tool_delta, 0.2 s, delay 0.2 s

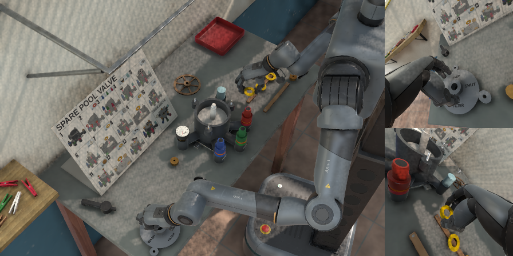R 220 1345 1170, 0 100 -1, -98 0 20, 34, tips 17 20 123, 26 71 124, 6 70 124, -13 40 59. L -97 1358 632, 0 100 1, 96 0 -29, 62, tips 17 -8 123, 27 -86 125, 6 -86 125, -13 -40 67. Camera 1407, 0 80 59, 100 0 0

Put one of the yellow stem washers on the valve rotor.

R560541438500500497485t501509499i500494499m500497499r500501499 L499500500500500500501t500500501i500500500m500500500r500500500
